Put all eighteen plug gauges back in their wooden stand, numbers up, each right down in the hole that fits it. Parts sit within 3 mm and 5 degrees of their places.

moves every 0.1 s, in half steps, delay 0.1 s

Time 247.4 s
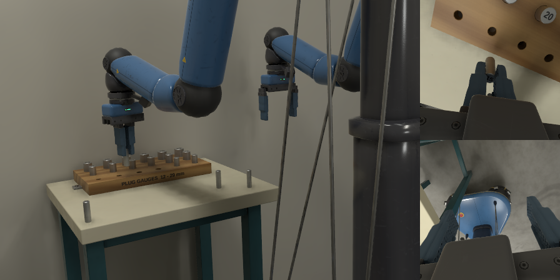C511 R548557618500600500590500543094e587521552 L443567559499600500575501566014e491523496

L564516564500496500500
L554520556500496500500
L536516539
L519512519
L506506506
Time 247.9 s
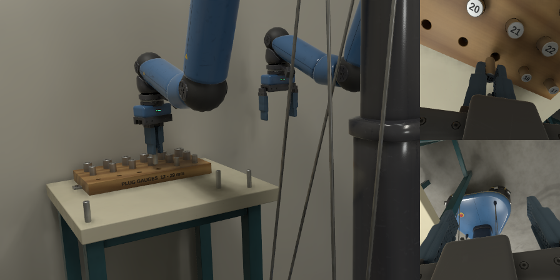C511 R549557618500600500590500543094e587521552 L458571575499600499573501569014e493522504

hold
hold
L500500500
hold
L500508500
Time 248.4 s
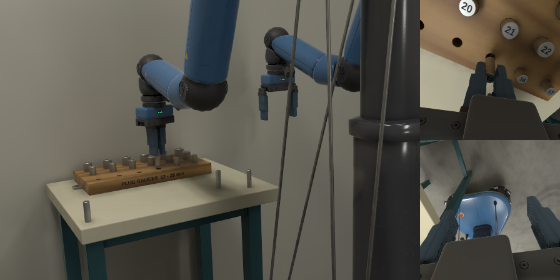C511 R548557618500600500590500543094e587521552 L459572576500600500573500569014e493522504

L500518500
L502528499
L502532499
L500526500
L500516500500500500512
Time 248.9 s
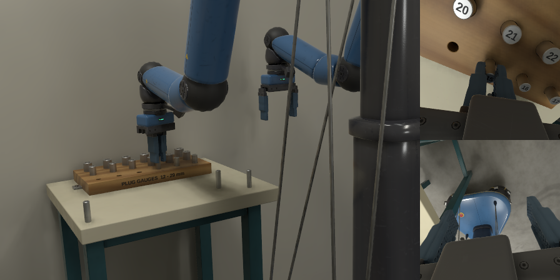C511 R548557618500600500590500543094e587521552 L459578576500600500573501569014e493522504

L500508500
L500504500
L500504500
hold
hold
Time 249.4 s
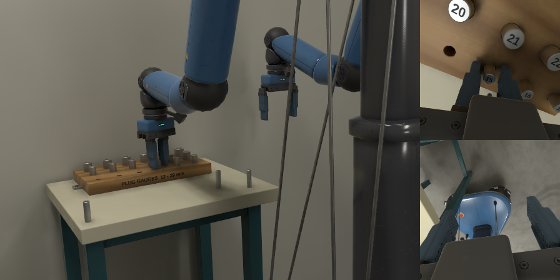C511 R549557618500600500590500543094e587521552 L459581576500600500573501569026e493522504

hold
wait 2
L502486499
L501474497
L499470498
L497474495
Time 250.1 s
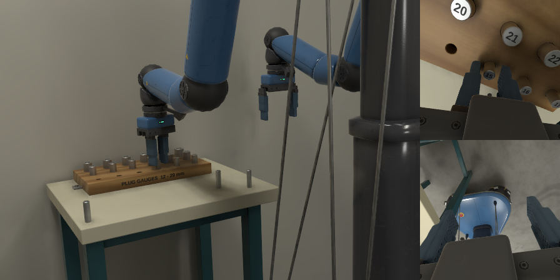C511 R549557618500600500590500543094e587521552 L459578576499600500573501569026e493522504

L492484479
L486494459500502500500
L476500435500504500500
L466500415500506500500
L462500406500506500500
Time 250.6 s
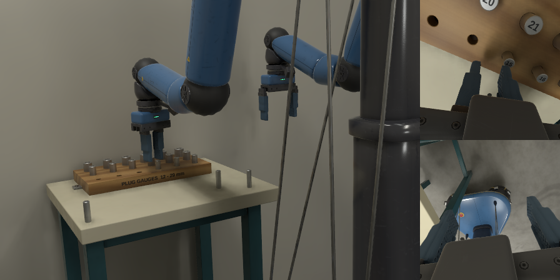C511 R549557618500600500590500543094e587521552 L456574567500600500574500568026e494524497

L464500405500506500500
L464500405500506500500
L462500406498506501500
L462500406498508501500
L463500403497508499500
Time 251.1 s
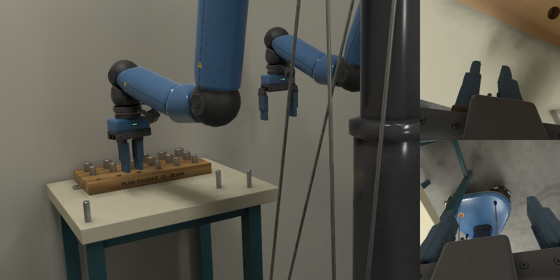C511 R549557618500600500590500543094e587521552 L445574541500600501578500563026e499527483

L463500403497506499500
L461500404498506501500
L461500404498506501500
L462500406500506500500
L467500412500506500500
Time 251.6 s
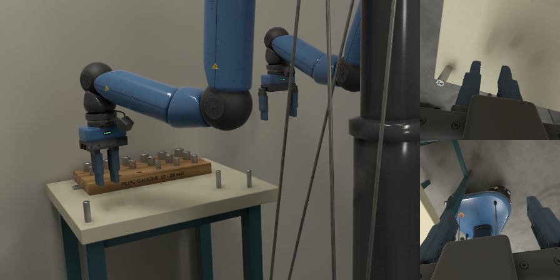C511 R549557618500600500590500543094e587521552 L435574514500600500582500558026e504528476

L470500425498506501500
L478500450
L489500474
L496500490
hold
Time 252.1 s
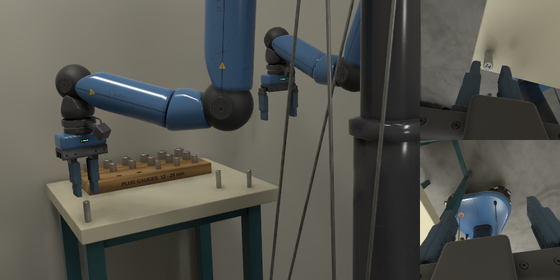C511 R548557618500600500590500543094e587521552 L428574497500600501584499555026e504528475

hold
L500518500
L500536500
L500534500
L500526500500500500474
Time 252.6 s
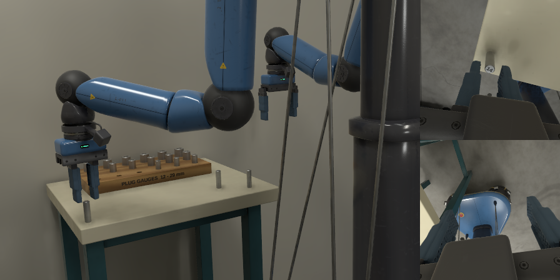C511 R549557618500600500590500543094e587521552 L428578497500600500584500555026e505528475

L500516500
L500506500
hold
L500500500
hold
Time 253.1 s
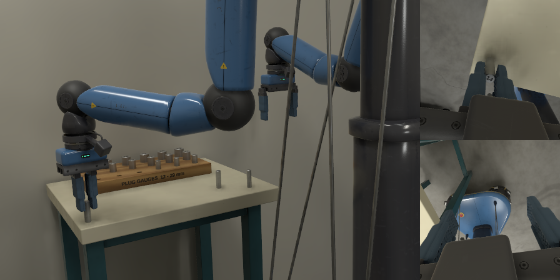C511 R549557618500600500590500543094e587521552 L428582497500600500584500555013e505528475

hold
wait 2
L500482500
L500462500
L500446504
L504440514
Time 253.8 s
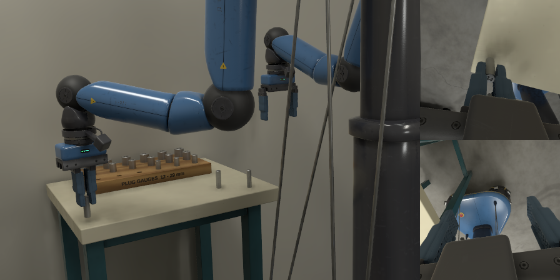C511 R548557618500600500590500543094e587521552 L428578497500600500584500555013e505528475

L511456536500496500500
L515478559500492500500
L519492580500492500500
L522498592500492500500
L524500596502490499500
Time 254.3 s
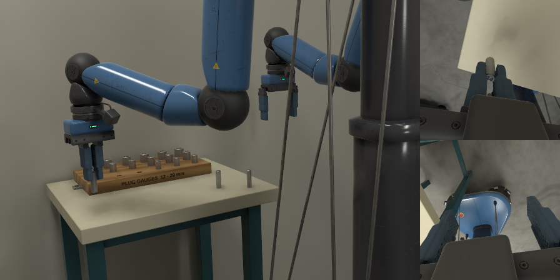C511 R549557618500600500590500543094e587521552 L431569510500600499581501558013e502527477

L524500596502488499500
L524498596502490499500
L524500596502490499500
L524500596503490501500
L525500597503490501500
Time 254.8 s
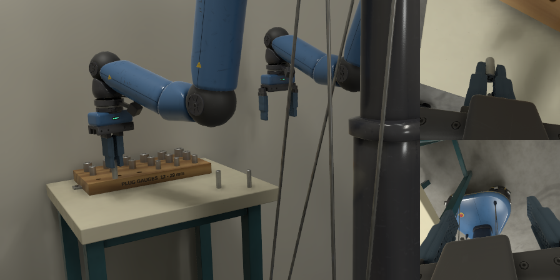C511 R548557618500600500590500543094e587521552 L438569536500600499575501566013e496526484

L525502597502490499500
L523504594502490499500
L522508588500490500500
L519512575500492500500
L512510549
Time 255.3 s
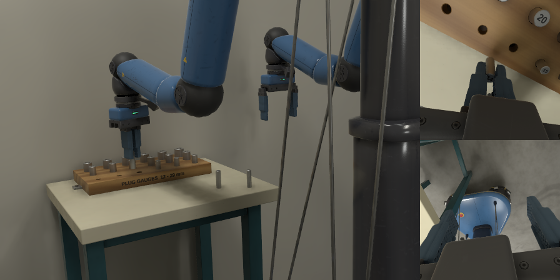C511 R548557618500600500590500543094e587521552 L445570562500600499568501573013e491523498

L504508526503498501500
hold
L500500500
hold
hold
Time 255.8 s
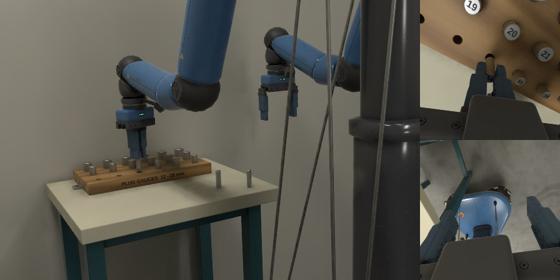C511 R548557618500600500590500543094e587521552 L446572569500600500567500574013e489521502

L500508500
L500520500
L500528500
L500530500
L502526499
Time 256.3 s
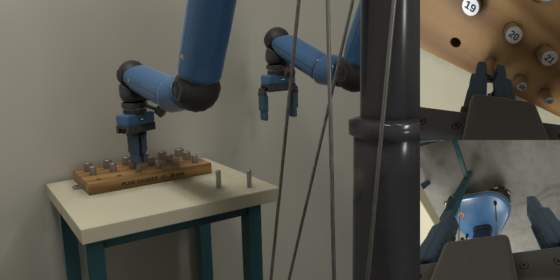C511 R549557618500600500590500543094e587521552 L446576569500600500567500574013e490522502

L500518500500500500512
L500510500
L500504500
hold
hold
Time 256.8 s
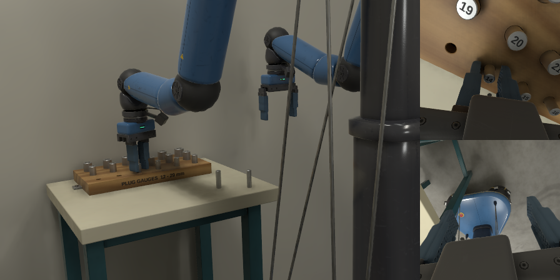C511 R549557618500600500590500543094e587521552 L446581569500600500567500574025e490522502

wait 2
L500484500
L503470498
L513462494
L528464488
L552478477
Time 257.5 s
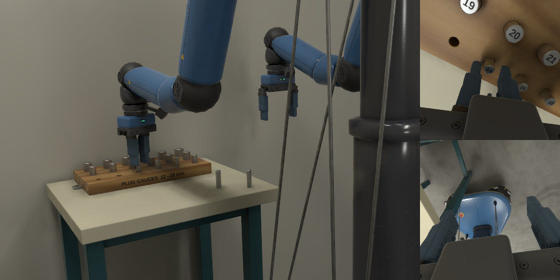C511 R548557618500600500590500543094e587521552 L448575569500600500567500574025e490522501

L574492471
L587498465
L592500462
L593500461
L594500462
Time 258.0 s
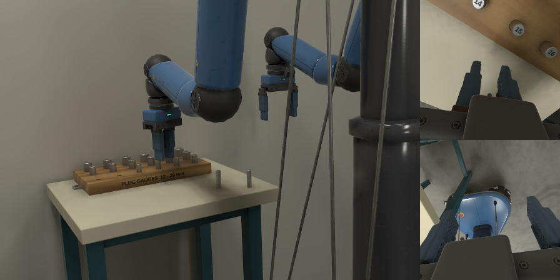C511 R549557618500600500590500543094e587521552 L467572561499600500567501574025e501526489

L593502463
L592504462
L584506464
L574508471
L549508481
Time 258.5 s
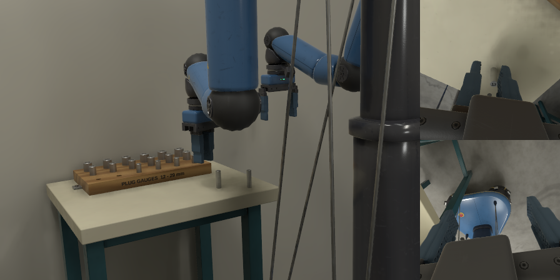C511 R549557618500600500590500543094e587521552 L492573550499600500567501574025e507528473

L525506491501500497500
L510504496
L502502499
hold
hold
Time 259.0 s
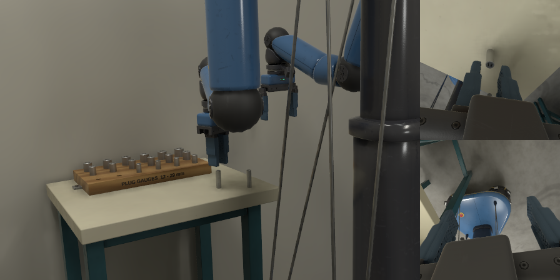C511 R548557618500600500590500543094e587521552 L500574548500600500567500574025e508527469

L500518500
L500536500
L500536500
L500526500500500500475
L500514500
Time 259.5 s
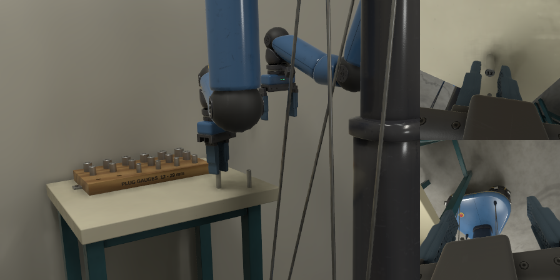C511 R549557618500600500590500543094e587521552 L500580548500600500567500574025e508527469

L500506500
hold
hold
hold
hold
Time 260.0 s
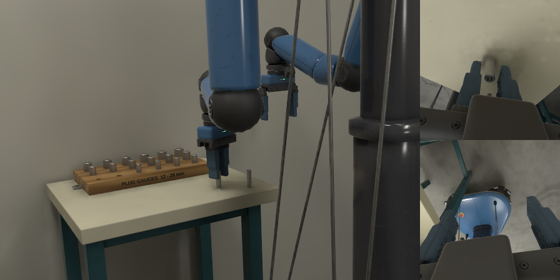C511 R549557618500600500590500543094e587521552 L500582548500600500567500575025e508527468

hold
hold
L500482500
L500460500
L497442502
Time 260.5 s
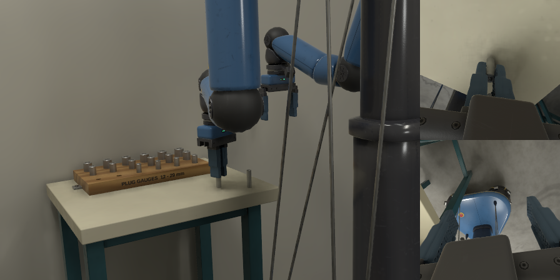C511 R549557618500600500590500543094e587521552 L500581548500600500567500574012e508527468

L486434504500504500500
L461448510500508500500
L436470514498512501500
L416486520498516501500
L403496523500520500500
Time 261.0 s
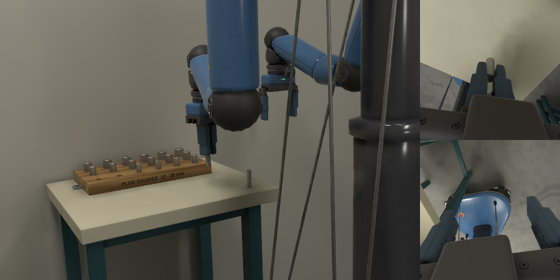C511 R549557618500600500590500543094e587521552 L491567550500600500571500571012e507528474

L397500524501520502500
L396500522499520503500
L396500522499520503500
L397500524501520502500
L397504524501522502500
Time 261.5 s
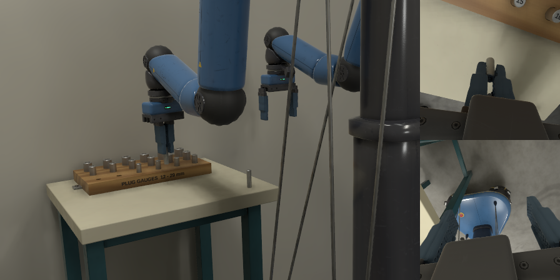C511 R548557618500600500590500543094e587521552 L464567556501600500583500556012e500526488

L397510524501522502500
L408516522498518501500
L420520519499516503500
L446518512501510502500
L474514507501506502500
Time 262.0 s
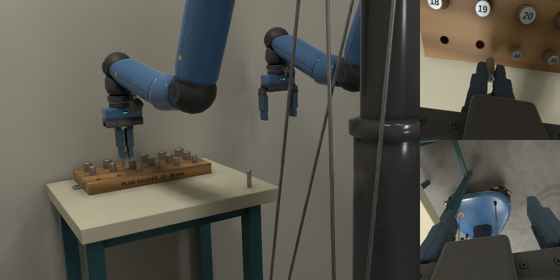C511 R548557618500600500590500543094e587521552 L438570562500600499592500540012e487522500

L492506503
hold
hold
L500500500
L500502500
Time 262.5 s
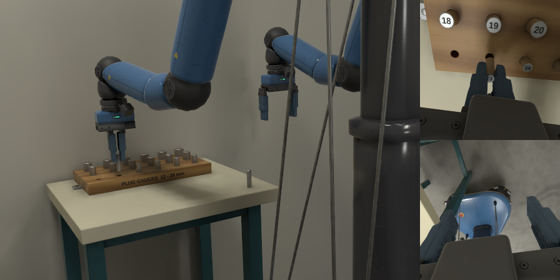C511 R549557618500600500590500543094e587521552 L434572563500600500593500537012e485521502

L500510500
L499520498
L499528498
L500530500
L500524500
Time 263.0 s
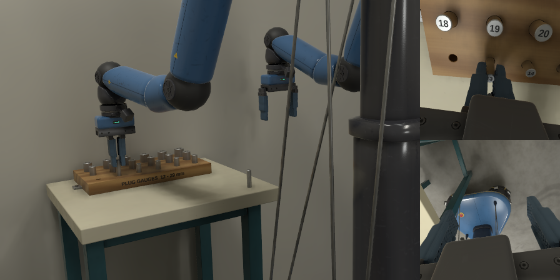C511 R548557618500600500590500543094e587521552 L434576563500600500593500537012e485521501

L500516500500500500512
L500510500
L500504500
hold
hold
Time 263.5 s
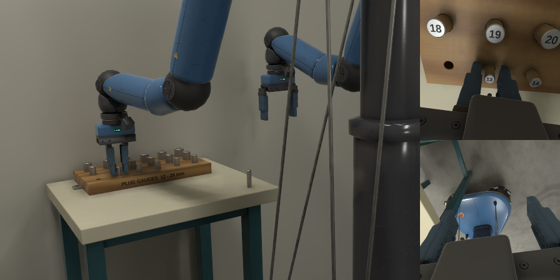C511 R548557618500600500590500543094e587521552 L434580563500600500593500537024e485521502

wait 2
L502486499
L503470498
L514462496
L532464494
L561476488
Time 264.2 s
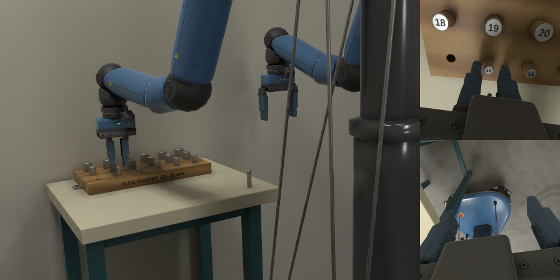C511 R548557618500600500590500543094e587521552 L435575563500600500593500537024e486521501

L585490482
L601500480
L607500478
L608500477
L607502478
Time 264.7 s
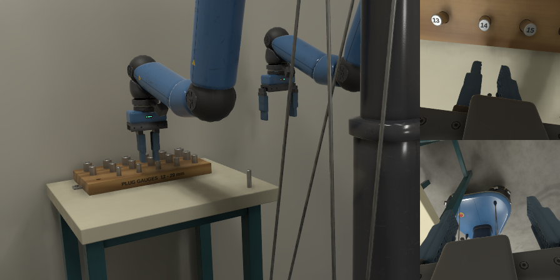C511 R549557618500600500590500543094e587521552 L458572558499600500593501537024e498526490

L607502478
L608500477
L608500477
L607500478
L607502478
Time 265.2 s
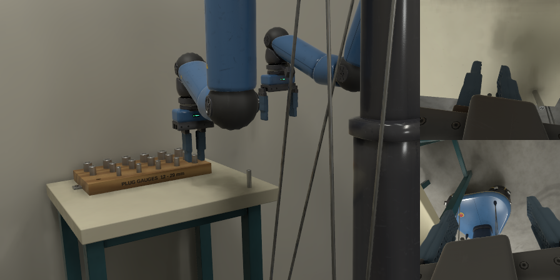C511 R548557618500600500590500543094e587521552 L488572552499600500593501537024e507528476

L607504478
L599506481
L585508485
L557508490
L530508495
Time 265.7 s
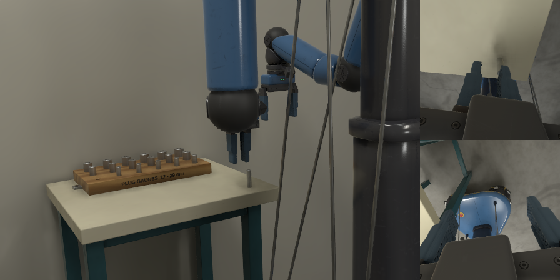C511 R549557618500600500590500543094e587521552 L515573546499600500593501537024e506527468

L512504497501498497500
hold
L500500500
hold
L501502502
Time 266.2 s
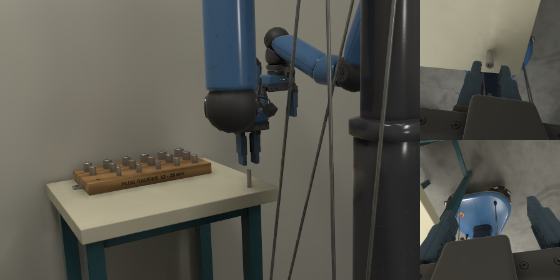C511 R548557618500600500590500543094e587521552 L519574545500600500592500538024e506527467

L500518500
L499534498
L499534498
L500526500500500500476
L500516500
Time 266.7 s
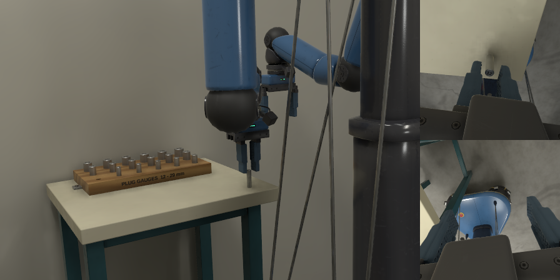C511 R549557618500600500590500543094e587521552 L519580545500600500592500538024e506527467

L500506500
L500502500
hold
hold
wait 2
L500482500
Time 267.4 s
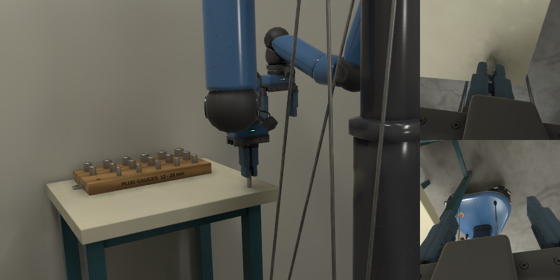C511 R549557618500600500590500543094e587521552 L519582545500600500592500538011e506527467

L500464500
L500448500
L496440500
L478456502
L455478504500498500500
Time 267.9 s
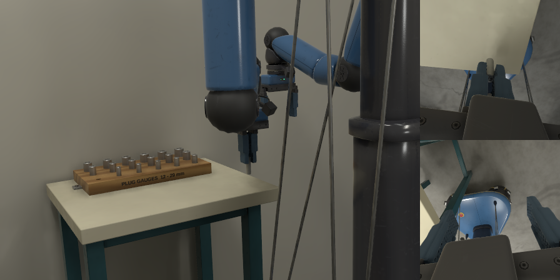C511 R549557618500600500590500543094e587521552 L518571546500600500592500538011e506527468

L430492508500494500500
L409496512500494500500
L399500511501494502500
L396500511499492503500
L394500512499492503500
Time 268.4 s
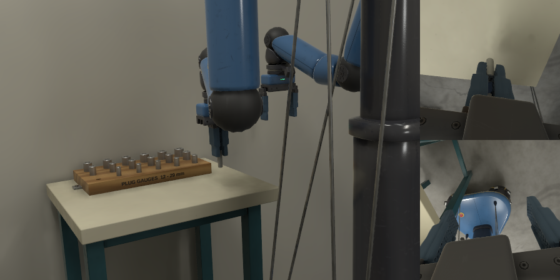C511 R548557618500600500590500543094e587521552 L498568548501600500591499542011e508528470

L395500513499492503500
L395500513499492503500
L394500512501494502500
L394500512501494502500
L394500512499492503500
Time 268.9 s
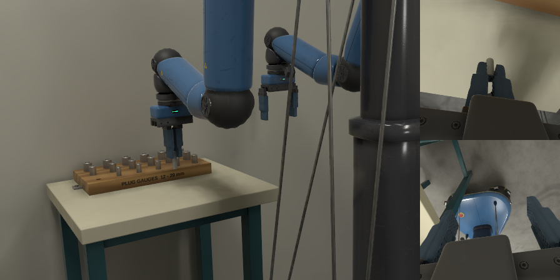C511 R549557618500600500590500543094e587521552 L469569551501600500588499548011e504527481

L394500512498492501500
L395500513500494500500
L395500513501494502500
L397502512499492503500
L406508512499492503500
